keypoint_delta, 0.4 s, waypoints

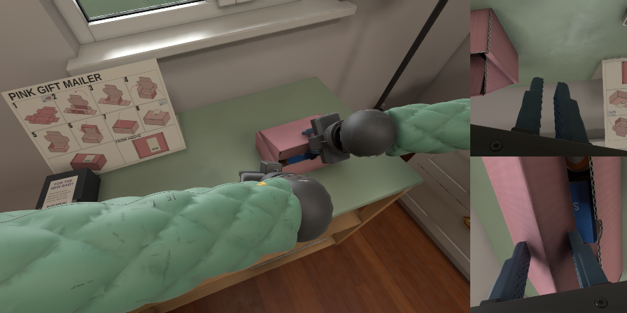R 182 459 386, -20 78 59, 25 63 -74, 41. L 22 419 255, -22 70 68, -97 -23 -8, 13. Base. Camera 579, -5 80 60, 100 6 0

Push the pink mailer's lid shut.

R493490521516559447533527396 L498500500501501500501501499 B500500500
